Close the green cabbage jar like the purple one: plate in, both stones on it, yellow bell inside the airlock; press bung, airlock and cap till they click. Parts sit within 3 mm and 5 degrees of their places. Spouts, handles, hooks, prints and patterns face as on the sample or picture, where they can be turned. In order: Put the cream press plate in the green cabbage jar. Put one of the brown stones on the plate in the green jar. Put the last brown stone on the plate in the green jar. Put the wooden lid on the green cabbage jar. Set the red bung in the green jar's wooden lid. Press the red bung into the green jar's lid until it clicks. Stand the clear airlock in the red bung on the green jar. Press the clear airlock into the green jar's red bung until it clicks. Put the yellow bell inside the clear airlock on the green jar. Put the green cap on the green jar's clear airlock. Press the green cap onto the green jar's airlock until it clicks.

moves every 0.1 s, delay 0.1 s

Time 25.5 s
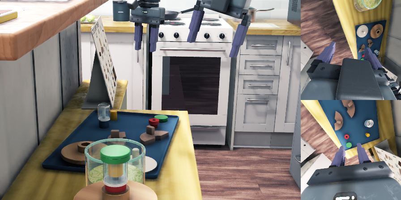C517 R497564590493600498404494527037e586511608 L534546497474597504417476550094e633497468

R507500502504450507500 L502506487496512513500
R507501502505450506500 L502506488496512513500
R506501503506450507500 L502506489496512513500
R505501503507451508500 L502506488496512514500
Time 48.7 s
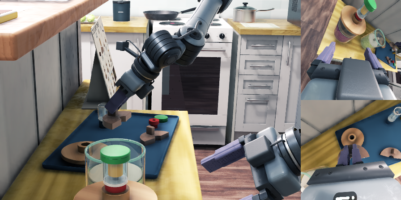C517 R475589521442577527542500591014e545520580 L523586405422558524498459591094e625496356

R499482454500516500500
R500487451500516500500
R501492449501515500500
R501496450500515500500
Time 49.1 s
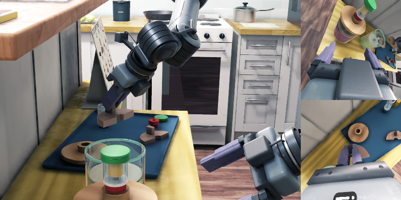C517 R475581501450577540563501578014e525518559 L523586405422558524498459591094e625496356

R501500451500515500500
R502502454500514500500
R502505465500510500500
R501507479500506501500
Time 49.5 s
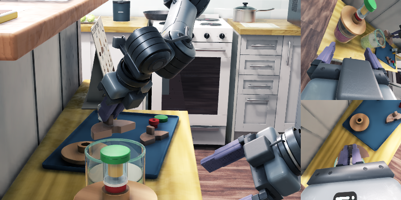C517 R476581479461576551579500561014e523521532 L523586405422558524498459591094e625496356

R500506492
R500502498499500500500
hold
hold
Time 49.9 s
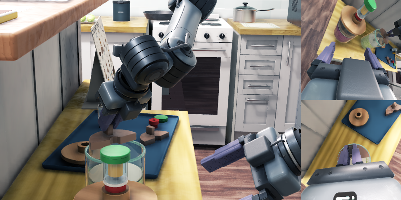C517 R477583473463576553582501557014e525522524 L523586405422558524498459591094e625496356

R499500500
hold
hold
R499502501
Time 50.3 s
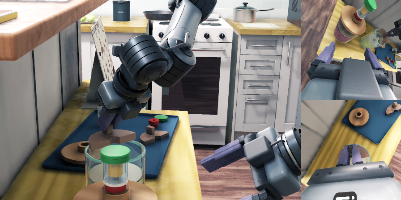C517 R477583473463577553582501557014e525522524 L523586405422558524498459591094e625496356

R499505501500499500500
R499508500
R500511500
R500515500
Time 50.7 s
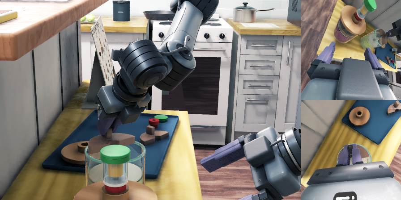C517 R476587474463577552582501558014e527523523 L523586405422558524498459591094e625496356

R500519500e510505488
R500521499e511506486
R501520499
R501515500
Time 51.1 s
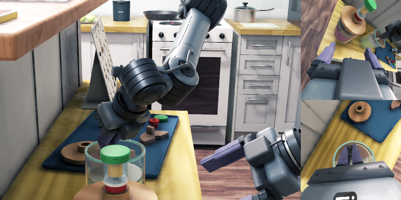C517 R476595473463577552582500558014e530525519 L523586405422558524498459591094e625496356

R501511500
R500506499
hold
hold
